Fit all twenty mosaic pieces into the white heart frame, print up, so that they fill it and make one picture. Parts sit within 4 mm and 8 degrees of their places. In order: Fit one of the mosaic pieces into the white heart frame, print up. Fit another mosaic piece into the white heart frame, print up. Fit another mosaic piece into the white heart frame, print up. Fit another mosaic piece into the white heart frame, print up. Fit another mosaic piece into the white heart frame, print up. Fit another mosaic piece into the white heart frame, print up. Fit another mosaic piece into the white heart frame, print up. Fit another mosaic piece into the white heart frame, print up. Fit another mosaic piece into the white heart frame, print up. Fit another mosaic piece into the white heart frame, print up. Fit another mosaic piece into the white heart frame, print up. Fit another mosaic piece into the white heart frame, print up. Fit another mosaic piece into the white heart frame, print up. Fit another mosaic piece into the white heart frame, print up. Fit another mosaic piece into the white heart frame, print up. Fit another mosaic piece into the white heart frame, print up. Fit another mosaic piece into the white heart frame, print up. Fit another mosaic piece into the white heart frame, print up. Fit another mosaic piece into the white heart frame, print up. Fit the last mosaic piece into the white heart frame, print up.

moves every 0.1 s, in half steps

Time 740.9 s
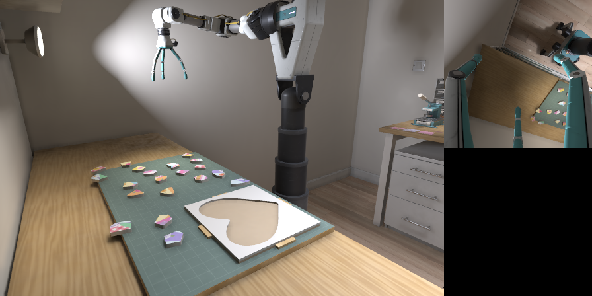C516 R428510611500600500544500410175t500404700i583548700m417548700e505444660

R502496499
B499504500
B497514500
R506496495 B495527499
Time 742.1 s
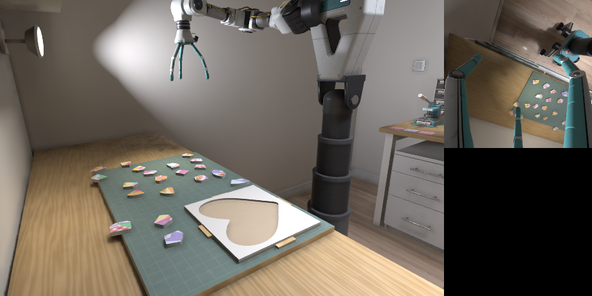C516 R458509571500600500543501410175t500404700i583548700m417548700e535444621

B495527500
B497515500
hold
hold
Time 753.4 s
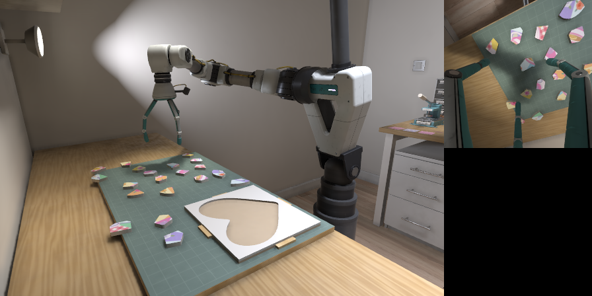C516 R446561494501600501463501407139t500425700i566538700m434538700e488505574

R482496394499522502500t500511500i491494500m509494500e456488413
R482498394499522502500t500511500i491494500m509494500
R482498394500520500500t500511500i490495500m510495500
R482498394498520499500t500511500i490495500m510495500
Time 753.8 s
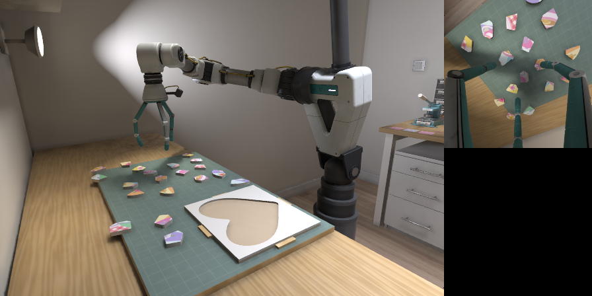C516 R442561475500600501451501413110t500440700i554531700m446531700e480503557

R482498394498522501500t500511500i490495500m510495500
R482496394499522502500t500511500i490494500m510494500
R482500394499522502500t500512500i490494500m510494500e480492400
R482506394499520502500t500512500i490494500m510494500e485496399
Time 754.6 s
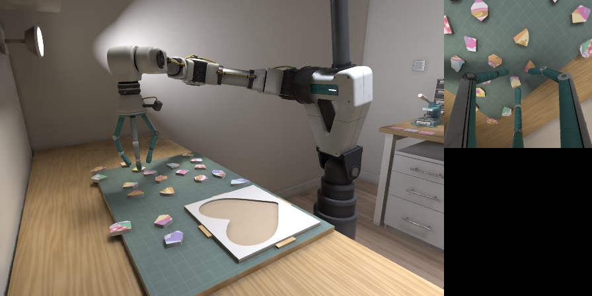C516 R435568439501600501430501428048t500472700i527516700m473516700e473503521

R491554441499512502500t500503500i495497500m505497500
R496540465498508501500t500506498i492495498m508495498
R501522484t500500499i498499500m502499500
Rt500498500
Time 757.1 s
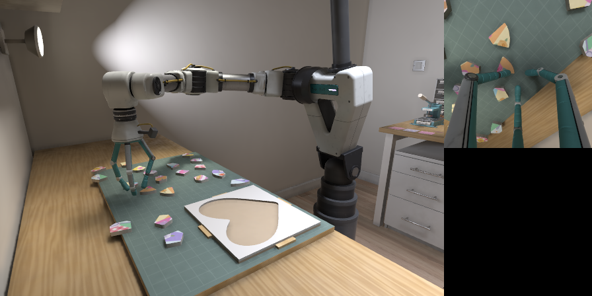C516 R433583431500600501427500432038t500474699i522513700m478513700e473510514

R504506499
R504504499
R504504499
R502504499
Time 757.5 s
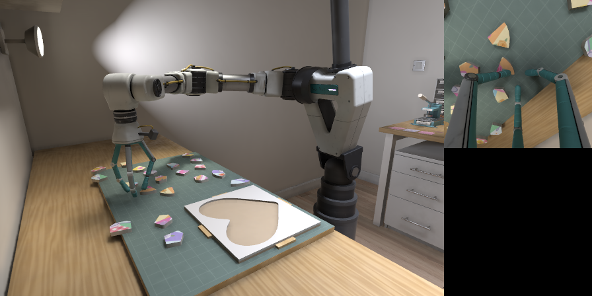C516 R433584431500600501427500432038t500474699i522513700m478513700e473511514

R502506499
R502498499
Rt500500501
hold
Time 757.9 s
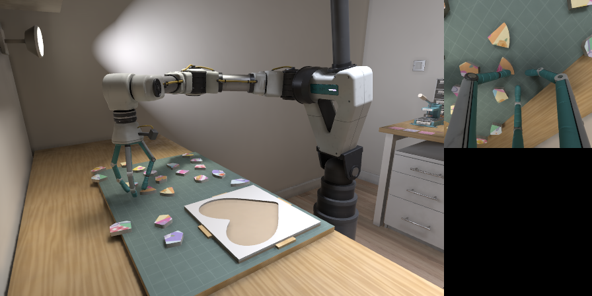C516 R433584431500600501427501432038t500474699i522513700m478513700e473511514

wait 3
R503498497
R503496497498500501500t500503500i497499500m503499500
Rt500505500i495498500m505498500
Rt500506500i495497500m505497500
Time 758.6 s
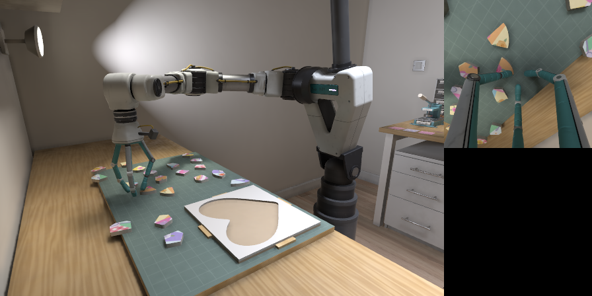C516 R433583430500600500427500432033t500477700i520512700m480512700e473511514

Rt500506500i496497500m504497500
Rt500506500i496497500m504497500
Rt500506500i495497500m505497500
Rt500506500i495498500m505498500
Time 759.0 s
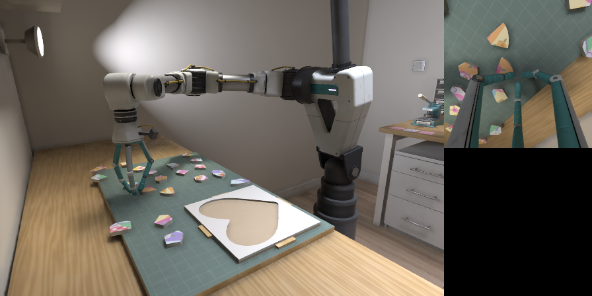C516 R433583430500600500427499432018t500486700i514508700m486508700e473511514

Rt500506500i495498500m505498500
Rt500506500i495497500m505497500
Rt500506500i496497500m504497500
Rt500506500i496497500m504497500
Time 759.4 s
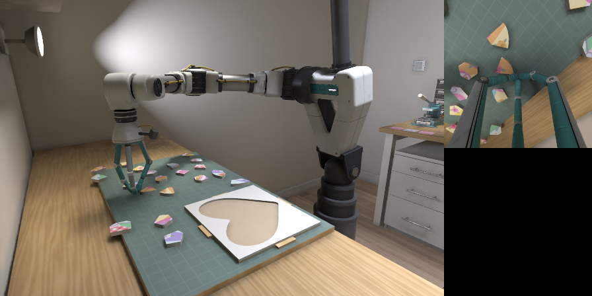C516 R433583430500600500427499432003t500494700i508504700m492504700e473511514

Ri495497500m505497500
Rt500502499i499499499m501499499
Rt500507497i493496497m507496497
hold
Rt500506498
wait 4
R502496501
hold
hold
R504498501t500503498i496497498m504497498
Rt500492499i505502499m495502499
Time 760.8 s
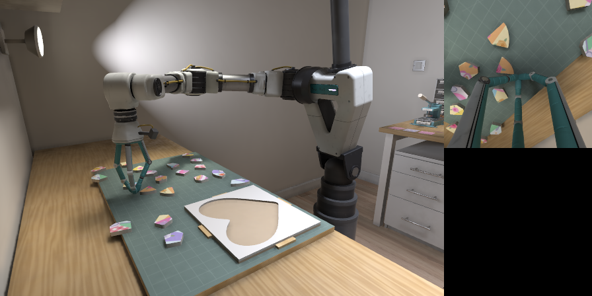C516 R433583430500600500427499432000t500496699i505504700m495504700e473511514

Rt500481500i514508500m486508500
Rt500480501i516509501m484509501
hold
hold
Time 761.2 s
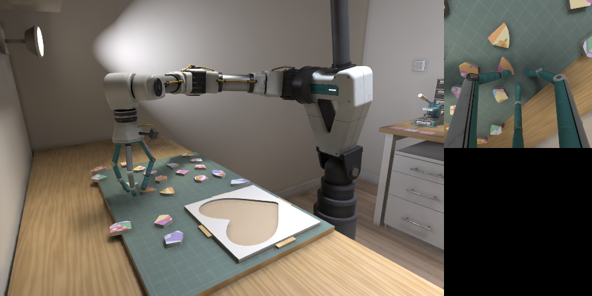C516 R433583431500600500427499432036t500475700i521512700m479512700e473511515

hold
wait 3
R502486499
R502476499
R502460501499494498500
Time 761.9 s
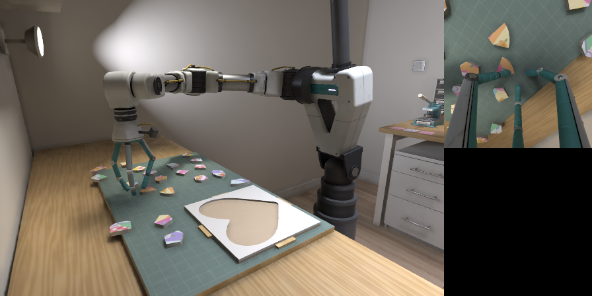C516 R433582431500600500427499432038t500474700i522513700m478513700e473510515

R501454502496488493500
R496454505490478484500
R495462509484468476500
R493478508481462473500
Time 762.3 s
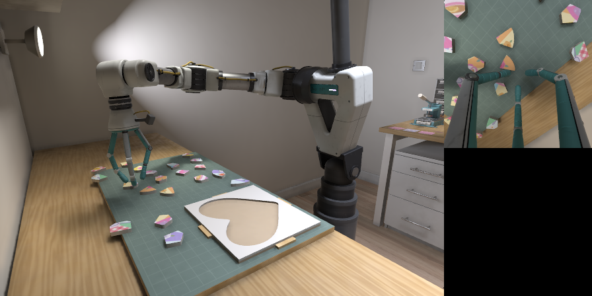C516 R433575431506600496433501426038t500474700i522513700m478513700e473509515

R495490509481462473500
R498496506485470481500
R501498504489482488500
hold
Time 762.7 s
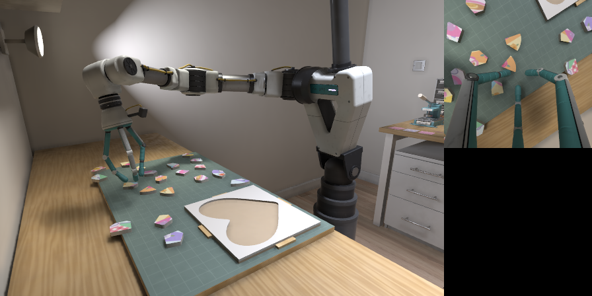C516 R433574432522597488450501413038t500474700i522513700m478513700e473511514

hold
R502498499500498500500
hold
hold
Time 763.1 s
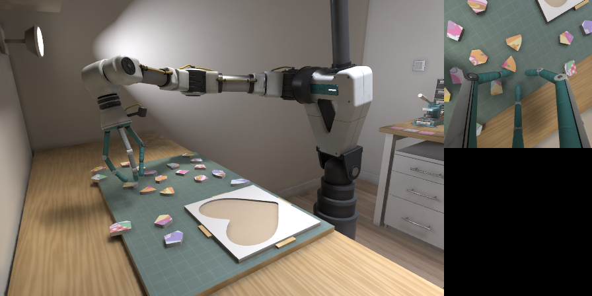C516 R433574432523596487452500412038t500474700i522513700m478513700e473511514

hold
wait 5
R506496500503504503500
R512496502506510506500t500502499i498499499m502499499
R524496505512522514500t500502500i499499500m501499500e499486523
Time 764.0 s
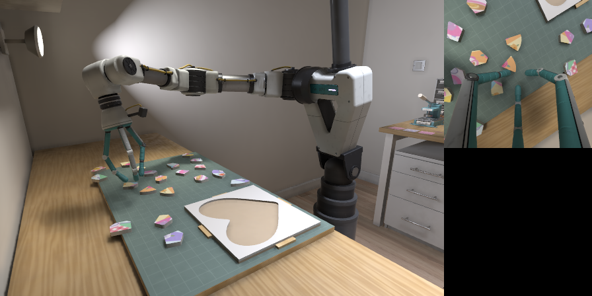C516 R433574432522597488450501413037t500475699i521513700m478513700e473511515

R535498509517534520500e499480531
R541500510519542527500
R543506509519542527500
R534508506514534521500
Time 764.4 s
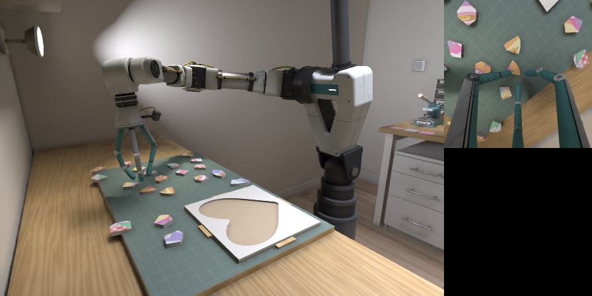C516 R438574434506600496432501427035t500476700i521512700m479512700e473507521

R524508503510522514500
hold
R506500502501504502500
hold
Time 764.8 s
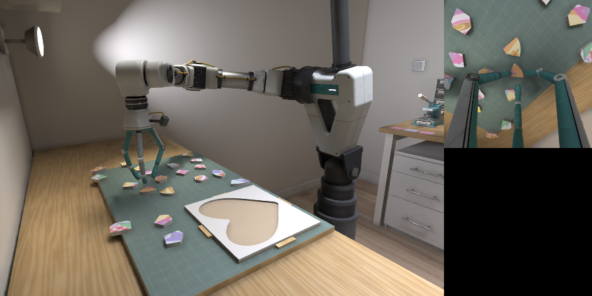C516 R440576435500600500425500434035t500476700i521512700m479512700e473507521

hold
R502498499
hold
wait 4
R502508499
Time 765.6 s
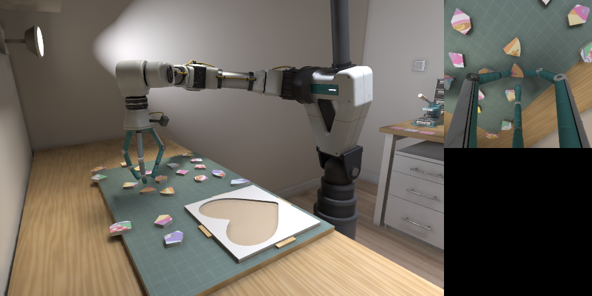C516 R440576435500600500425500434035t500476700i521512700m479512700e473507521

R502518499
R502528499
R502532499
R502528501
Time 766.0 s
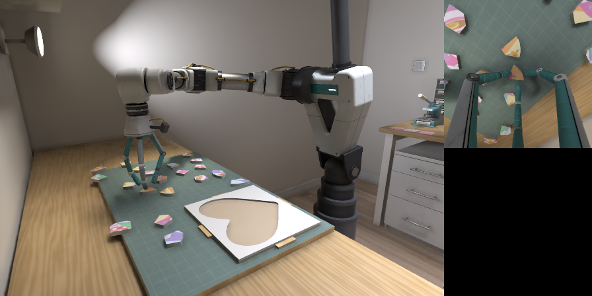C516 R440581435500600500425500434035t500476700i521512700m479512700e473509521

R502518501
R502510499
R504504499
hold
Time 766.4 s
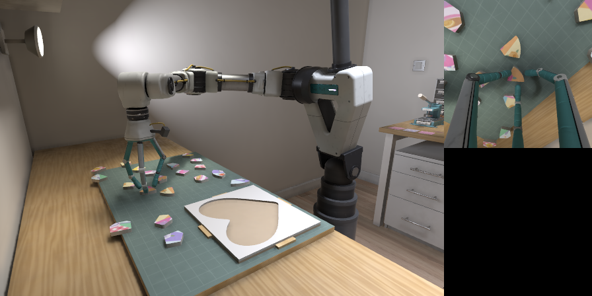C516 R440583435500600500425500434035t500476700i521512700m479512700e473511522

hold
hold
Rt500506500i495497500m505497500
hold
Rt500506500i495497500m505497500
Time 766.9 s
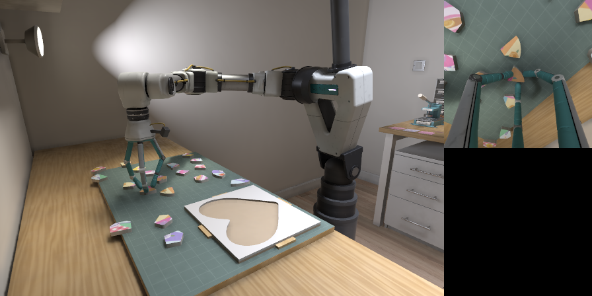C516 R440583435500600500425500434025t500482700i516509700m483509700e473511522

Rt500506500i495497500m505497500
Rt500506500i495497500m505497500
Rt500506500i495497500m505497500
Rt500506500i495497500m505497500
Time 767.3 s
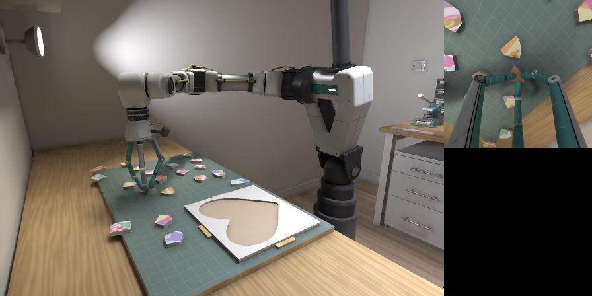C516 R440583435500600500425500434010t500490700i510506700m490506700e473511522

Rt500506500i495497500m505497500
Rt500506500i495497500m505497500
Rt500505500i495497500m505497500
Rt500504498i496498498m504498498
Rt500507498i492496497m508496497
Ri492495497m508495497
Rt500506498i493495497m507495497
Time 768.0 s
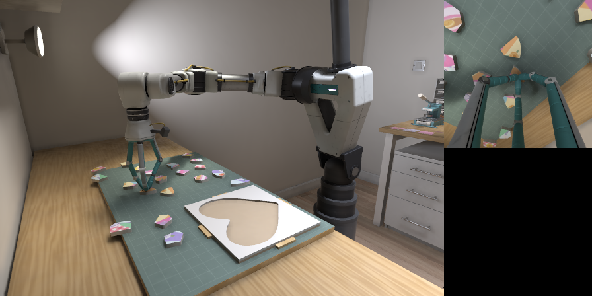C516 R440583435500600500425500434000t500496700i505504700m495504700e473511522

Ri493495497m507495497
hold
Rt500503498i495497497m505497497
Rt500493500i504502499m496502499
Rt500482500i514507500m486507500
Rt500480500i517509500m483509500
hold
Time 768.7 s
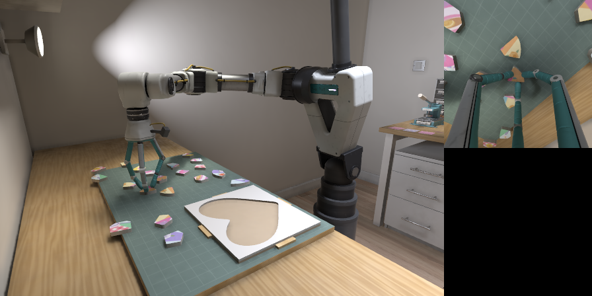C516 R440583435500600500425500434028t500478700i517510700m483510700e473511522

hold
hold
hold
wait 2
R502486499
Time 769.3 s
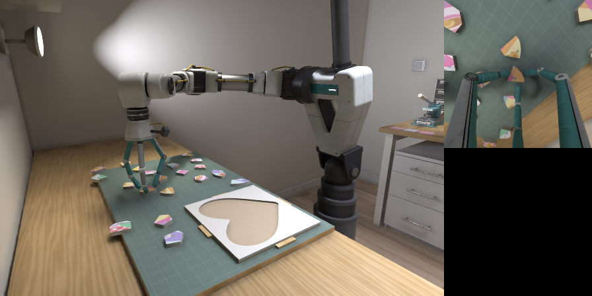C516 R440583435500600500425500434039t500474699i523513699m477513699e473511522

R502474499502498501500
R501456498501496496500
R499448496503494490500i499500500m501500500e503476476
R494450492504486480500e505478457
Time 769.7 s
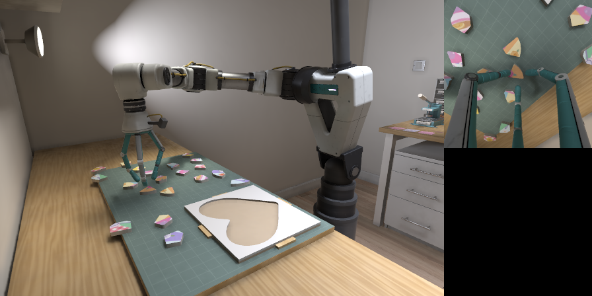C516 R440577435502600501426502432039t500474699i523513699m477513699e473508520

R493460489506480473500
R491476487506476466500
R493486488504476466500
R497494491502482473500
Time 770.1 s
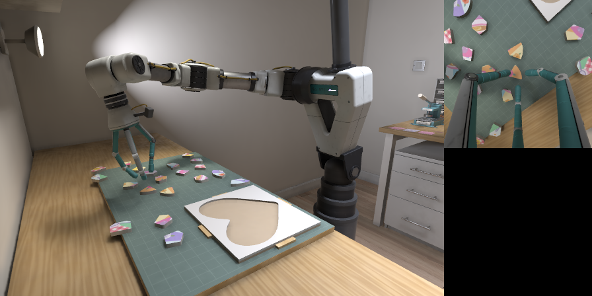C516 R440572433523597505439518423039t500474699i522513699m478513699e474507508

R500498494501488484500
hold
hold
R504496501500500500500
hold
